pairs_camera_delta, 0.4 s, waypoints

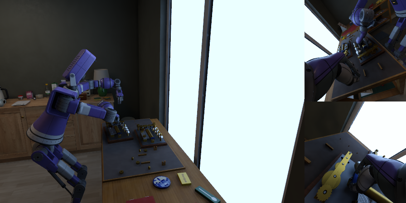R -341 209 1752, 1 97 23, 94 -9 33, 17, tips 15 25 124, 15 67 125, 7 45 62, -10 43 56. L -347 15 1986, 0 96 27, -42 -24 88, 0, tips 15 -41 124, 23 -50 125, 6 -50 125, -10 -41 61. Base. Camera 748, 0 -96 -27

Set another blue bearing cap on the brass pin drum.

R: position x=+1 y=+1 z=+1 grip=+1 thumb thumb_x=+0 thumb_y=-1 thumb_z=+0 index index_x=+0 index_y=+1 index_z=+0 middle middle_x=+0 middle_y=+0 middle_z=+0 ring ring_x=+0 ring_y=+0 ring_z=+0 | L: position x=+0 y=+0 z=+0 thumb thumb_x=+0 thumb_y=-4 thumb_z=-1 index index_x=-1 index_y=+2 index_z=-1 middle middle_x=+0 middle_y=+2 middle_z=-1 ring ring_x=+0 ring_y=+0 ring_z=+0 | base forward=+0 left=+0 turn_left=+0.0
